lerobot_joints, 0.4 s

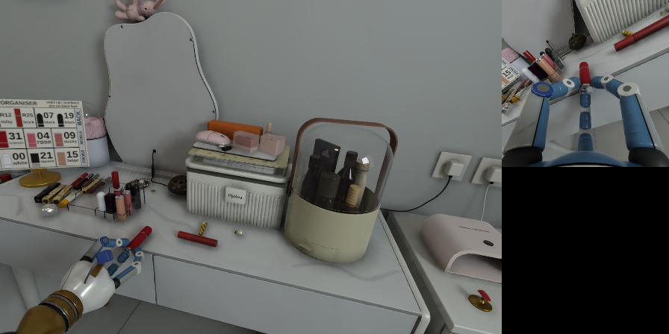R joints 114 112 57 114 -10 26 30, 466 -106 12, 80 59 -10, 23 -46 -86, 20, tips 0 -17 147, 16 10 146, -16 9 146. Torso joints 502. Base. Camera 337 -591 419, 65 66 -39, 74 -67 9
{"j1.pos": 114.0, "j2.pos": 112.0, "j3.pos": 56.8, "j4.pos": 114.4, "j5.pos": -10.5, "j6.pos": 25.7, "j7.pos": 29.9, "grip.pos": 14, "thumb_x.pos": 0.0, "thumb_y.pos": -17.2, "thumb_z.pos": 146.6, "index_x.pos": 16.1, "index_y.pos": 9.7, "index_z.pos": 146.4, "middle_x.pos": -16.1, "middle_y.pos": 9.2, "middle_z.pos": 146.5, "t1.pos": 501.7, "forward.pos": 0.0, "left.pos": 0.0, "turn_left.pos": 0.0}

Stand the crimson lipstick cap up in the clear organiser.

{"j1.pos": 113.9, "j2.pos": 111.7, "j3.pos": 56.8, "j4.pos": 114.6, "j5.pos": -10.4, "j6.pos": 25.5, "j7.pos": 30.1, "grip.pos": 2, "thumb_x.pos": 0.0, "thumb_y.pos": -12.0, "thumb_z.pos": 145.1, "index_x.pos": 10.4, "index_y.pos": 6.3, "index_z.pos": 143.9, "middle_x.pos": -10.3, "middle_y.pos": 5.9, "middle_z.pos": 143.9, "t1.pos": 501.7, "forward.pos": 0.0, "left.pos": 0.0, "turn_left.pos": 0.0}
